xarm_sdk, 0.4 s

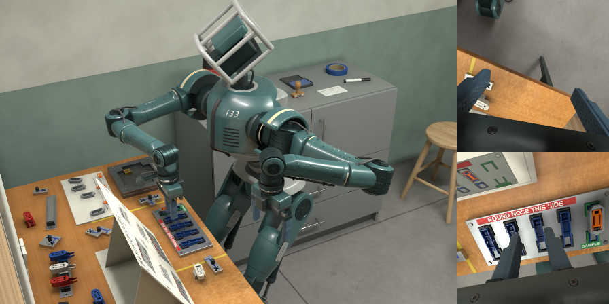R 366 48 886, 0 2 -100, -22 -98 -2, 31. L 255 390 977, 0 0 -100, 0 100 0, 110. Base. Camera 1107 1306 1942, -53 -68 -50, -78 62 -2
right.set_servo_cartesian([365.9, 48.4, 885.8, -179.0, 0.2, -12.7])
right.set_gripper_position(241)
left.set_servo_cartesian([255.1, 389.7, 977.0, -179.9, 0.0, -180.0])
left.set_gripper_position(850)
base.move(0.0, 0.0, 0.0)

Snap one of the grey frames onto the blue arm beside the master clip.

right.set_servo_cartesian([398.5, -65.9, 886.1, -179.5, 0.3, -12.2])
left.set_servo_cartesian([255.1, 389.5, 977.2, -180.0, 0.0, -180.0])
